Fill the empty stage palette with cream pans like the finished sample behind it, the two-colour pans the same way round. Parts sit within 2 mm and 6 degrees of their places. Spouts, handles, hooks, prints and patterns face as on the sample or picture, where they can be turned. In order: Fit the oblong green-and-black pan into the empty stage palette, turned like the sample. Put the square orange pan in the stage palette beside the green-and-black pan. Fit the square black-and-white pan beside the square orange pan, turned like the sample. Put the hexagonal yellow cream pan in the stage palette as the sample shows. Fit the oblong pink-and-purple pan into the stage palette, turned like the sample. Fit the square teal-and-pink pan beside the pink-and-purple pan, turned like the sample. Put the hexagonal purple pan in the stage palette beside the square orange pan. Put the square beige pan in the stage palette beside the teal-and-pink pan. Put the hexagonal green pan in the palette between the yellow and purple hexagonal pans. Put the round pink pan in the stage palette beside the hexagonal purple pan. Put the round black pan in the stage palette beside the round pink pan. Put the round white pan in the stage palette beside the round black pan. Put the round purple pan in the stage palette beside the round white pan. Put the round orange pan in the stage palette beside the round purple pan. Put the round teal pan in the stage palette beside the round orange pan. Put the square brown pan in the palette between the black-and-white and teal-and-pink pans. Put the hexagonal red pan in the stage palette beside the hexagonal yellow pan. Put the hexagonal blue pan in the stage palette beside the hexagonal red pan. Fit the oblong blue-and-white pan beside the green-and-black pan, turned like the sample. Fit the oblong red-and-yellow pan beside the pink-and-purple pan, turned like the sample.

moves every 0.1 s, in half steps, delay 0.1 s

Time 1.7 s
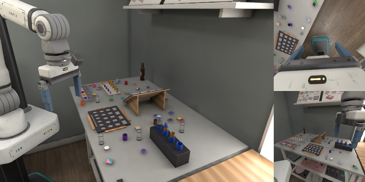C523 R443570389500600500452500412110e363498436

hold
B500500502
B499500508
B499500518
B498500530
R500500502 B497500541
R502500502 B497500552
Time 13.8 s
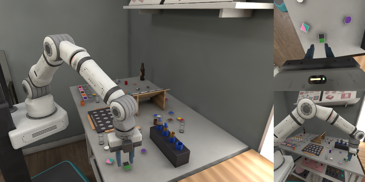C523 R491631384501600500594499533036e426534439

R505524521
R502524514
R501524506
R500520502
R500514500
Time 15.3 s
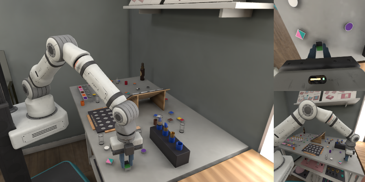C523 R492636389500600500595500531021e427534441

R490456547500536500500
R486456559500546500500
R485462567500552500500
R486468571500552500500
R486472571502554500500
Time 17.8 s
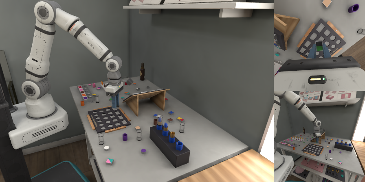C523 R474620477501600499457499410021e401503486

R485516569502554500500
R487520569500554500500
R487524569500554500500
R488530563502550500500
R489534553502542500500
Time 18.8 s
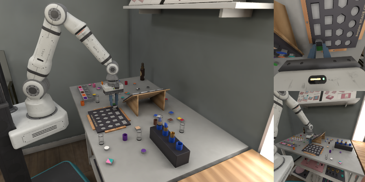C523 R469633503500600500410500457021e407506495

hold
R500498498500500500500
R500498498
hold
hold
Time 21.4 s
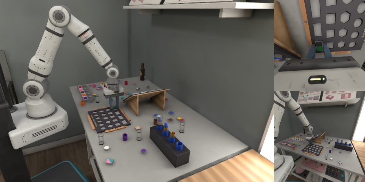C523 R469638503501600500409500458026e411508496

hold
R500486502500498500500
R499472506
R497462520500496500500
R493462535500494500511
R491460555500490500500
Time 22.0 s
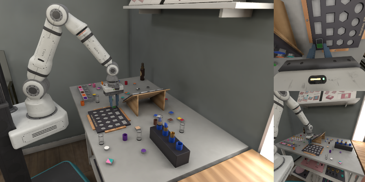C523 R469633506501600500410501456026e405505497

R488460571500488500500
R486464589500484500500
R484470603500482500500
R481474608502482500500
R483478609502480500500
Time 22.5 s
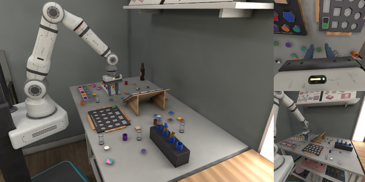C523 R465623528501600499417501444037e399503504

R481482608502480502500
R483486611500480500500
R483488611500482500500
R483490611502482500500
R483494609502480500500
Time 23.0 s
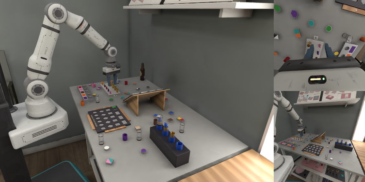C523 R460619557501600499428500431037e399506515

R481496608502480500500
R481498610502480500500
R483502609500482500500
R483506609500482500500
R483508609502480500500
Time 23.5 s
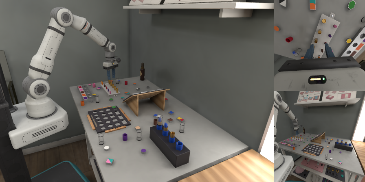C523 R456619586501600500441500419037e401513530

R483510609502480500500
R484514607502482500500
R483522597500484500500
R487526581500486500500
R490534561502488500500
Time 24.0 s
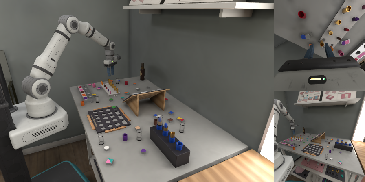C523 R452623613501600500455500411037e404524547

R494538544502492500500
R497540526
R498538512500498500500
R498528502
R500518500
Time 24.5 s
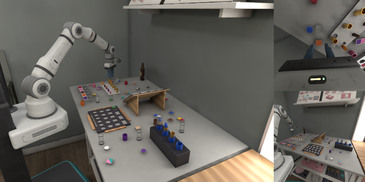C523 R450633622500600500460500408037e405531553

hold
R500502500
hold
hold
hold
R502510500500498500500
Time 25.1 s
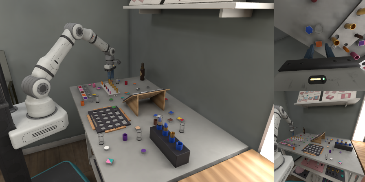C523 R450634622501600500460500408037e406531553

R502520500500496500500
R502524500
R500522500500500500483
R500514500
R500508500
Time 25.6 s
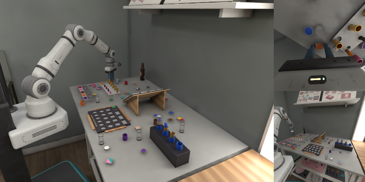C523 R451639622501600500461500408025e407533555

hold
hold
hold
R498486500500500500496
R498470500
R500450498
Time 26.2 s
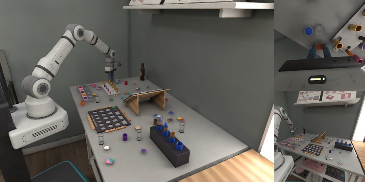C523 R451637622501600500461500408023e406532554

R501442492500498500500
R501438476500494500500
R504438456500492500500
R505444430500486500500
R508456410500482500500
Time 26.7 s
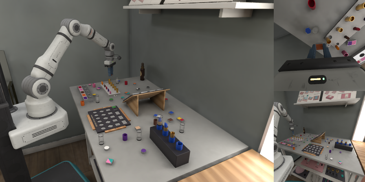C523 R451621613501600500467501405023e403522545

R508466396500480500500
R507474390500480502500
R507482386498478502500
R509486386498478500500
R509492386498478500500
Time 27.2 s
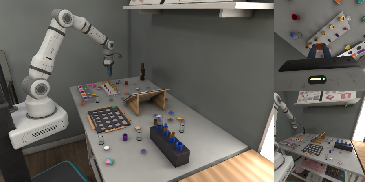C523 R453615585500600501486501401023e399509526

R509496386498478500500
R509502388500478500500
R509504388500478500500
R507508386498478500500
R509510386498478500500
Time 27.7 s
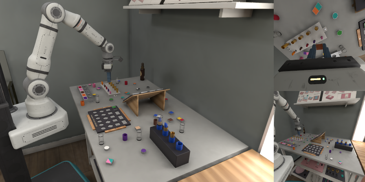C523 R456616555501600501506501400023e394503510

R509514386498478500500
R509516386498478500500
R509522386498478500500
R509524388500478500500
R509530388500478500500
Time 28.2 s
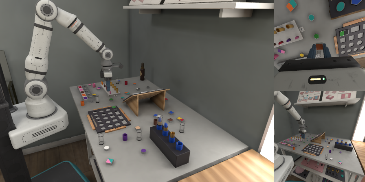C523 R458621525500600501527501404023e392501500

R509534390498478500500
R509540404498482500500
R508544422498486500500
R507544446498490500500
R505540466498492500500
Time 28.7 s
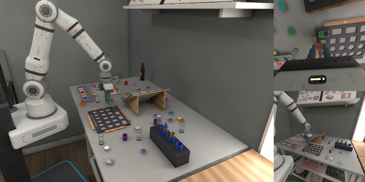C523 R459631502500600500541500409023e399502494

R502528484
R501518494
R500508500
hold
hold
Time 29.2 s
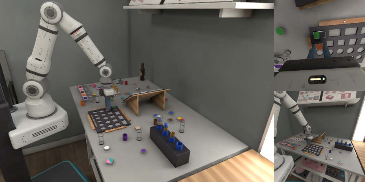C523 R460636500500600500542500409023e403504494

hold
hold
R500500500
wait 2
R500504502
R498508502
R498510500
R500510500
R500508500
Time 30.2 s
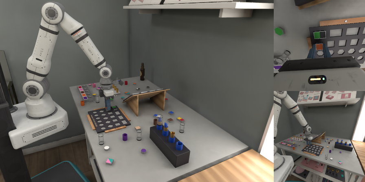C523 R460638500500600500542500409023e404504494

R500508500
hold
hold
R500502500500500500510
R500502500500500500506
hold
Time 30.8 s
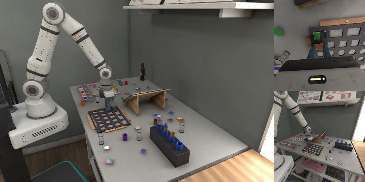C523 R460638500501600500542500409026e405505494

R500500500
hold
hold
hold
R502486502
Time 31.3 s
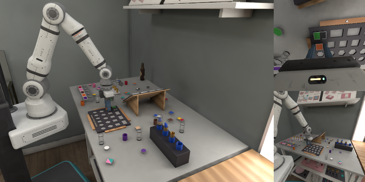C523 R460639500501600500542500409029e405505494

R503472506
R509462519
R520460535500502500508
R535460555
R543464572
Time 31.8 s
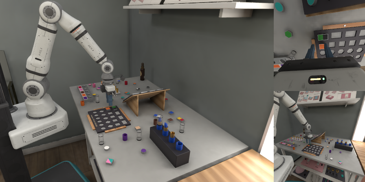C523 R464629507501600500542499409037e401503496

R549470585
R552474592
R554482592
R554486592
R554492592
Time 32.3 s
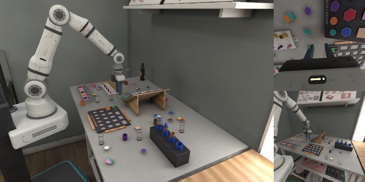C523 R477623531500600499542499409037e408508506

R554496594502502500500
R554500594
R554504592
R554506592500500498500
R554510592
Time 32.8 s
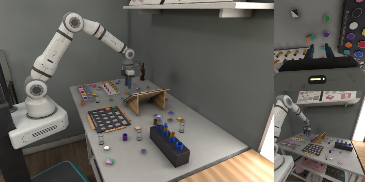C523 R492623555500600500541500409037e420518518

R554514592
R551518590502502500500
R544522579
R538526564
R526530544500500498500
